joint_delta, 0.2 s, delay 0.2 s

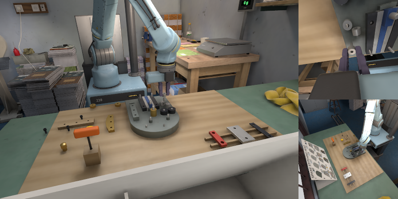R joints -16 31 22 117 -30 42 40, 435 241 75, 0 0 -100, 0 -100 0, 17. Torso joints 506. Camera 1021 46 349, -88 19 -44, 23 97 -4

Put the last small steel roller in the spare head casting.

R500503498502499493502483
